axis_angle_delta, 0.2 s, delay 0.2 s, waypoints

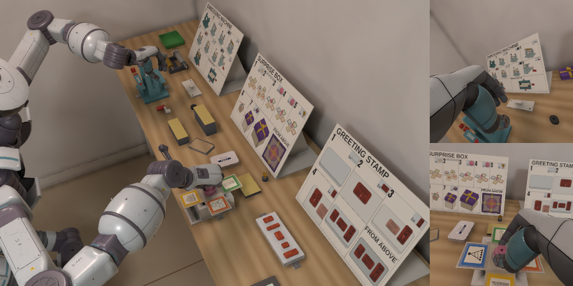R 702 -330 943, 11 43 -90, 97 -23 0, 10, tips 22 36 153, 24 78 155, 9 55 81. L 740 295 1042, 31 14 -94, -71 -62 -33, 29, tips 20 -28 153, 33 -76 155, 10 -78 156. Camera 441 -1375 2011, 21 74 -64, 92 -38 -12

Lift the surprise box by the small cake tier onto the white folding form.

right position: 0.0 0.0 -0.2; rotation: 0.25 0.48 0.84 0.1; gripper: 0.0; thumb: 0.0 0.7 -0.1; index: 0.0 -0.6 -0.1; middle: 0.0 0.0 0.0
left position: 0.0 0.0 0.0; rotation: -0.97 -0.22 0.04 0.7; gripper: 2.9; thumb: 0.0 0.0 0.0; index: 0.0 0.0 0.0; middle: 0.0 0.0 0.0
